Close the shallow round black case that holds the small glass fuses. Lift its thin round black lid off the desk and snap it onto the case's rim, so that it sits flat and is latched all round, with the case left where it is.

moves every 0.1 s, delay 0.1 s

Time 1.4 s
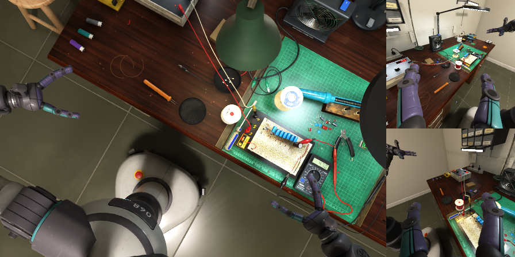C588 R555670224445526579582505556083t500450596i508549597m492549597e539622180 L438664277595528516517499402083t500550596i508451597m492451597e366684238

hold
R500502500 L500502500
R500507500e500508500 L500507500e500508500
R500514500e499515500 L500514500e500515501
R500521500e500521500 L500521500e500521500
R500526500e502523500 L500526500e500524498
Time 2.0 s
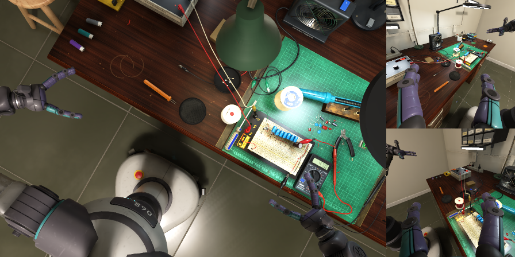C588 R555676225445526579583505556083t500450596i508549597m492549597e539628180 L438670277595528516517499402083t500550596i508451597m492451597e366690238

R500525500e502523500 L500525500e500524498
R500521500e500521500 L500521500e500521499
R500521500e500521500 L500521500e500521500
R500520500e500521500 L500520500e500521500
R500520500e500521500 L500520500e500521500
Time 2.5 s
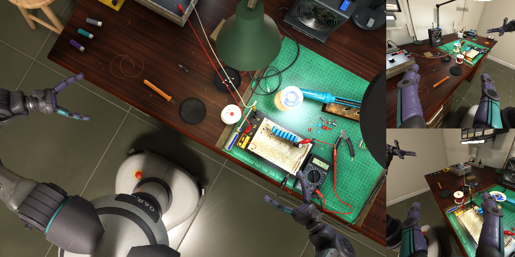C588 R555688225445526579583505556083t500450596i508549597m492549597e539640180 L438683277595528516517499402083t500550596i508451597m492451597e366702237

R500520499e499520500 L500520500e500520500
R500520499e499520500 L500520499e500520500
R500519500e499520500 L500519499e500520500
R500516500e498518499 L500516500e500518502
R500509500e497513499 L500509500e500512503
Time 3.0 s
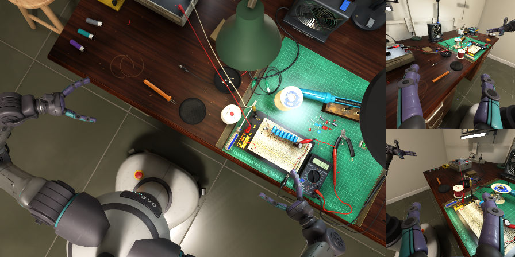C588 R555699224445526579583505556083t500450596i508549597m492549597e539651180 L438693277595528516517499402083t500550596i508451597m492451597e366713238

hold
hold
hold
hold
hold
L510500506500497502500
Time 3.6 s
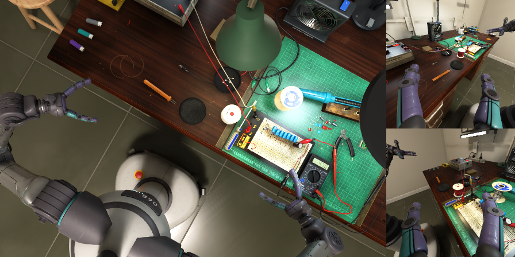C588 R555699224445526579582505556083t500450596i508549597m492549597e538652180 L438694277595528516517499402083t500550596i508451597m492451597e366714238

L522501511499494505500
L536504513499492507500
L546507513499490508500
L551512508499489508500
L552516501499490508500
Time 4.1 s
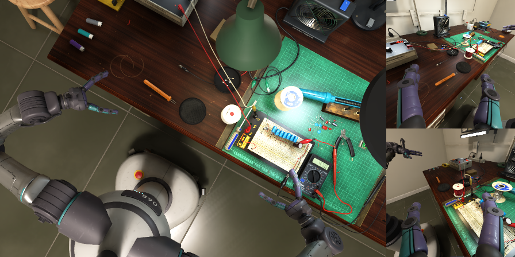C588 R555699225445526579583505556083t500450596i508549597m492549597e538652180 L455697283588539528531500405083t500550596i508451597m492451597e370691251

L550519493499491507500e543453533
L549521488499492507500e552467533
L546524484499491507500
L542527480499490506500
L534527478499491505500
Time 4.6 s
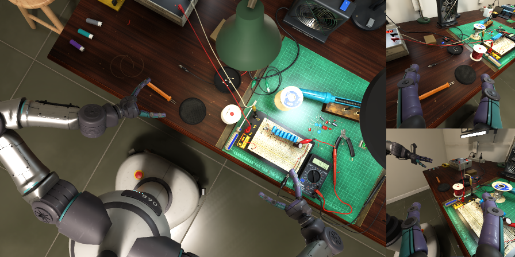C588 R556699225445526579583505556083t500450596i508549597m492549597e539652180 L481709278576551541545504411083t500550596i508451597m492451597e398674268

L526525480499492505500
L517520484499494505500
L511515488500496503500
L505508494500497502500
L501503498500499501500
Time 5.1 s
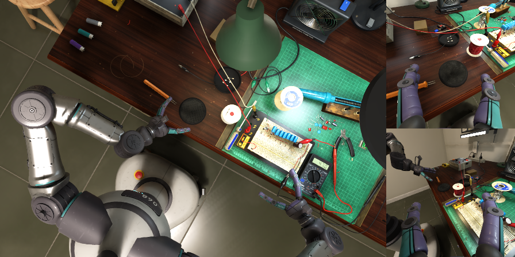C588 R556699224445526579583505556083t500450596i508549597m492549597e539652180 L492719269567557548554507416083t500550596i508451597m492451597e417674271

hold
hold
L503507502
L507515504501500499500
L511524506501500498500
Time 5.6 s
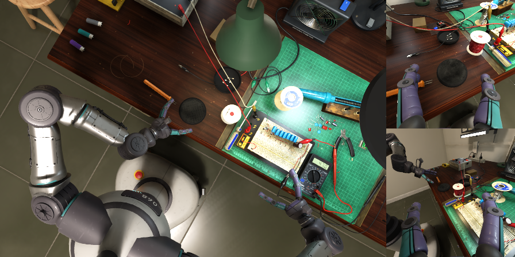C588 R556699224445526579583505556083t500450596i508549597m492549597e539652180 L494723270566557549555507417083t500550596i508451597m492451597e420677272

L514529508501500498500
L515528508502500498500
L514524508502500498500
L511517507
L507512506
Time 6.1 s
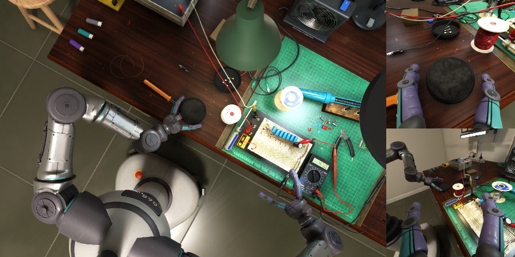C588 R556699225445526579583505556083t500450596i508549597m492549597e539652180 L501737274568553550555508417083t500550596i508451597m492451597e427687274

L504506503
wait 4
Lt500498500i500502500m500502500
Lt500495500i500505500m500505500
Lt500495500i500505500m500505500
Lt500495500i500505500m500505500
Lt500499500m500501500
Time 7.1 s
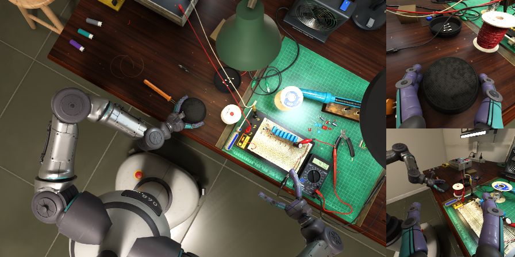C588 R556699224445526579582505556083t500450596i508549597m492549597e539652180 L502738275568553550555508417080t500546596i508456597m492454597e428689274

Lt500494502i500503501m500505502
Lt500488503i500507502m500510503
Lt500484503i500510502m500514503
Lm500515503
L500497500i500507500m500517502
L500494501t500486501m500518502
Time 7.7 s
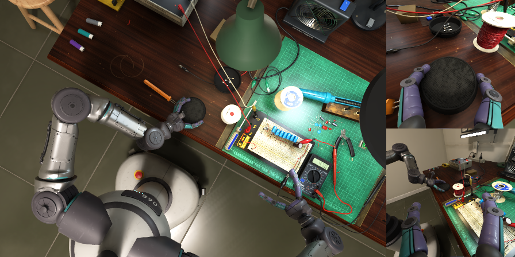C588 R556699225445526579582505556083t500450596i508549597m492549597e539652180 L502738275568553550555508417071t500543597i508467599m492454596e428688274

L500489503i500503500m500519502
L501486508t500486500i500503500m500519502
L503487521
L505490534500500499500e490497501
L506494540
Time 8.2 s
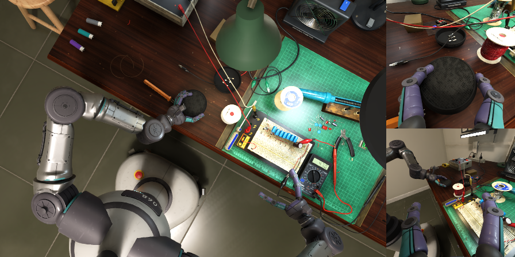C588 R556699224445526579582505556083t500450596i508549597m492549597e539652180 L503732284568553550555507417067t500542596i508471599m492455596e425684274

L506498540
L505500536
L504501531t500484500i500503499m500522501
L503501524
L502500517
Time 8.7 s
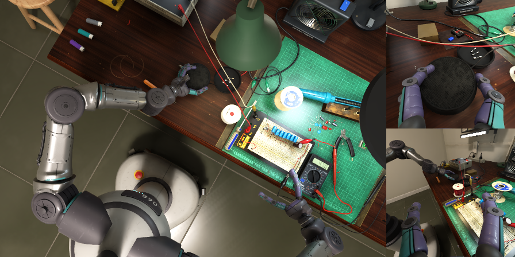C588 R556699225445526579583505556083t500450596i508549597m492549597e539652180 L506732302568553550555507417066t500541596i508473598m492455596e427685274

L501500508
hold
L500500500
hold
L501500500
L504500502
L509500505
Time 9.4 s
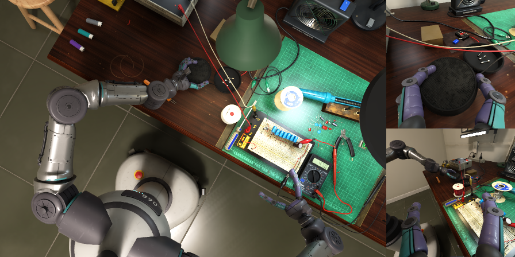C588 R556699225445526579582505556083t500450596i508549597m492549597e539652180 L507732304568553550555507417066t500542596i508474598m492454595e428685273

L516500508500501500500
L521500509500502499500
L523501508
L524501505500501499500
L524500500t500479500i500503499
